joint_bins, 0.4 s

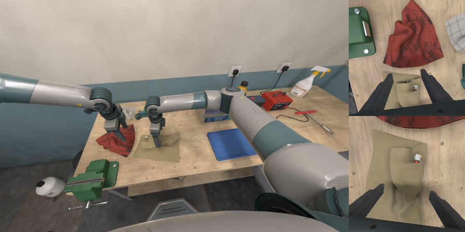R joints 74 13 -92 101 73 -87 9, 524 29 963, 0 0 -100, 98 -18 0, 114. L joints 106 41 -124 123 -98 63 -9, 524 211 1041, 9 0 -100, 100 0 9, 69. Torso joints 855. Base. Head -8 48. Camera 135 -9 1578, 66 -9 -75, -14 -99 0

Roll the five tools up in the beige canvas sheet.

125 126 126 124 125 130 127 228 128 128 128 128 128 128 128 138 128 128 128 128 128 128
